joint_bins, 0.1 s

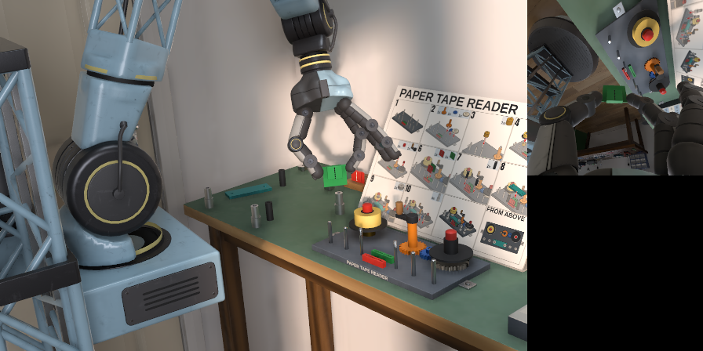R joints 4 17 29 123 -29 59 69, 513 96 193, -8 -34 -94, 91 -40 7, 41, tips 0 -34 175, 30 108 169, 0 30 178, -30 109 169. Torso joints 459. Base. Camera -196 -1006 621, 43 85 -32, 87 -48 -9

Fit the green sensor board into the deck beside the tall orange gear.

132 126 124 131 133 126 133 43 128 128 128 128 128 128 128 128 128 128 128 128 128 128 128 128
